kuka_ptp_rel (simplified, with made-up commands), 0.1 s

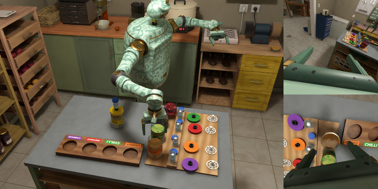R joints 73 78 -60 69 118 -113 -104, 432 -635 171, 3 -5 -100, -77 -64 1, 104. L joints -44 73 52 114 -57 54 -76, 434 375 266, 61 -72 -34, -76 -65 1, 110. Torso joints 340. Base. Camera 939 -1508 1125, -45 68 -58, 84 53 -3

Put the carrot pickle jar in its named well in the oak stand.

R: PTP_REL {A1 0.15, A2 -1.17, A3 0.06, A4 -2.45, A5 0.29, A6 -0.63, A7 -0.85}
R: GRIP(101.0)
L: PTP_REL {A1 0.02, A2 0.10, A3 -0.08, A4 -0.03, A5 0.05, A6 -0.09, A7 0.02}
